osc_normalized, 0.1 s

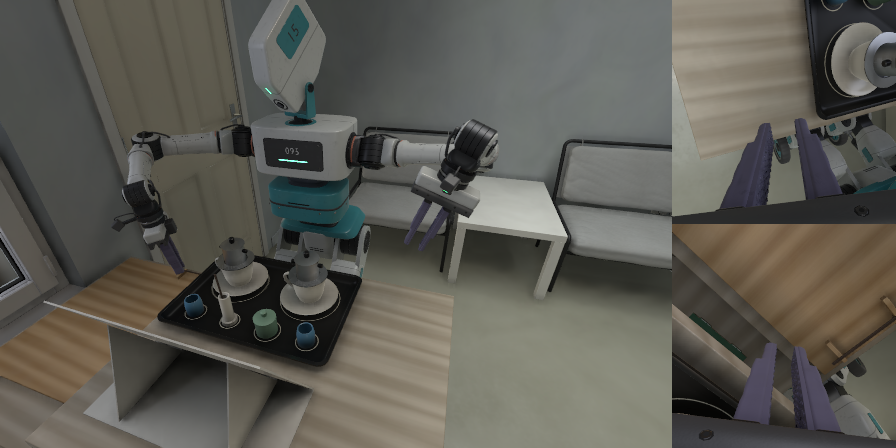R 455 -266 809, -9 13 -99, -80 -61 -1, 17. L 401 427 1004, 0 -34 -94, 0 -94 34, 24. Base. Camera 1076 479 1438, -81 -30 -50, -33 94 -3

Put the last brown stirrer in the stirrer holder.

[-0.084, -0.100, -0.057, 0.101, 0.055, -0.112, 0.74, 0.000, 0.000, 0.000, 0.000, 0.000, 0.000, 0.63, 0.000, 0.000, 0.000]
